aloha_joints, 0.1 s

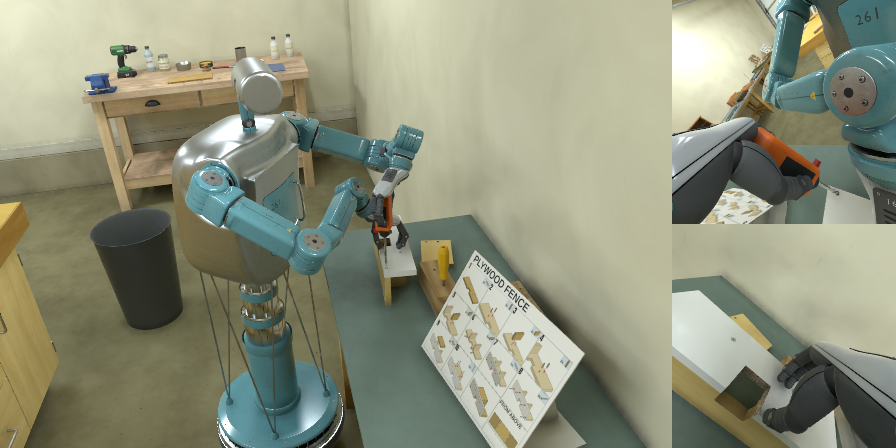R joints 66 2 -82 101 26 -88 68, 418 112 132, 2 1 -100, 92 39 2, 41, tips 14 18 125, 21 74 125, 4 75 125. L joints 74 15 -48 89 90 -93 -38, 450 1 287, 0 -3 -100, 25 97 -3, 33, tips 28 -21 124, 19 -72 125, 3 -67 124. Torso joints 332. Base. Camera 936 -1364 1055, -37 80 -47, 92 38 -8
[1.295, 0.256, -0.840, 1.546, 1.573, -1.619, -0.662, 0.35, 0.028, -0.021, 0.124, 0.019, -0.072, 0.125, 0.003, -0.067, 0.124, 1.155, 0.028, -1.437, 1.760, 0.448, -1.528, 1.195, 0.43, 0.014, 0.018, 0.125, 0.021, 0.074, 0.125, 0.004, 0.075, 0.125, 0.332, 0.000, 0.000, 0.000]

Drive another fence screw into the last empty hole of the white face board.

[1.281, 0.259, -0.849, 1.544, 1.566, -1.617, -0.672, 0.19, 0.018, -0.044, 0.118, 0.021, -0.055, 0.121, 0.004, -0.060, 0.122, 1.151, 0.027, -1.441, 1.746, 0.455, -1.522, 1.190, 0.39, 0.016, 0.022, 0.124, 0.021, 0.075, 0.125, 0.004, 0.074, 0.126, 0.331, 0.000, 0.000, 0.000]
